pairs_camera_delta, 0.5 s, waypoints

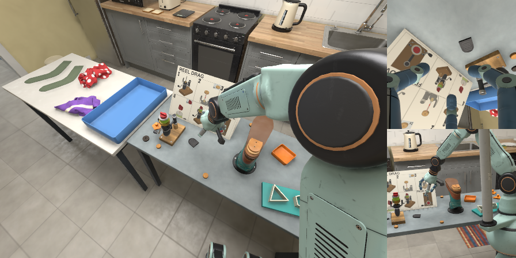R 63 -9 729, -12 24 96, -98 -20 -7, 65, tips 0 -47 146, 33 19 146, -32 19 147. Base. Camera 1517, 0 -61 -79

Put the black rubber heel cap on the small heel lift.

position x=-68 y=+29 z=+101 rotation rx=-22.5 ry=+18.3 rz=+26.5 index index_x=+0 index_y=+0 index_z=+0 middle middle_x=+0 middle_y=+0 middle_z=+0
